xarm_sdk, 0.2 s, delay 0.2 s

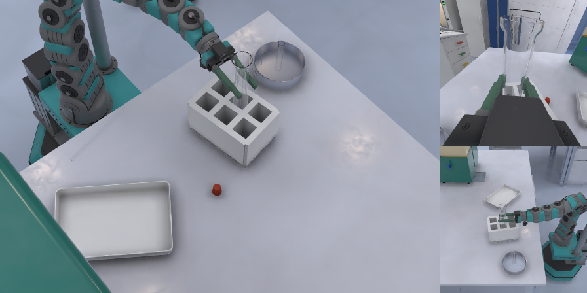R 607 216 960, 98 -3 -17, -3 -100 0, 41. Camera 1335 -492 2391, -38 33 -86, 64 77 1
arm.set_servo_cartesian([607.1, 216.3, 960.2, 179.7, -80.0, -1.7])
arm.set_gripper_position(435)

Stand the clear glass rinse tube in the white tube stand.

arm.set_servo_cartesian([607.2, 216.8, 960.0, 180.0, -79.8, -2.0])
arm.set_gripper_position(658)
